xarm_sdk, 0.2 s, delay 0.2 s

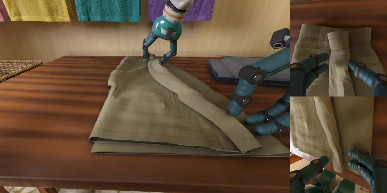R 367 -119 821, -9 51 -85, 15 -84 -52, 37, tips 0 -28 145, 12 27 147, -12 27 147. L 689 44 823, 39 31 -87, 19 -95 -26, 37, tips 0 27 146, 12 -27 147, -12 -27 147. Base. Head 8 30. Camera 187 13 946, 86 12 -50, 14 -99 0
right.set_servo_cartesian([367.2, -119.4, 821.4, -148.5, -0.2, 10.3])
right.set_gripper_position(253)
right.move_thumb(0.0, -27.8, 145.1)
right.move_index(11.5, 26.7, 146.6)
right.move_middle(-11.5, 26.7, 146.8)
left.set_servo_cartesian([688.8, 44.5, 822.6, -163.3, -25.3, 3.9])
left.set_gripper_position(250)
left.move_thumb(0.0, 27.4, 145.6)
left.move_index(11.5, -26.5, 146.5)
left.move_middle(-11.5, -26.9, 146.7)
base.move(0.0, 0.0, 0.0)
head.move(8.0, 30.0)

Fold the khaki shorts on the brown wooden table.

right.set_servo_cartesian([370.4, -150.7, 822.8, -154.7, -0.1, 9.9])
right.move_thumb(0.0, -28.2, 145.1)
right.move_index(11.5, 27.0, 146.8)
right.move_middle(-11.5, 26.8, 146.6)
left.set_servo_cartesian([692.8, 11.1, 824.5, -169.2, -26.0, 6.1])
left.move_thumb(0.0, 28.2, 145.8)
left.move_index(11.5, -27.2, 146.5)
left.move_middle(-11.5, -27.5, 146.6)
head.move(7.9, 30.0)
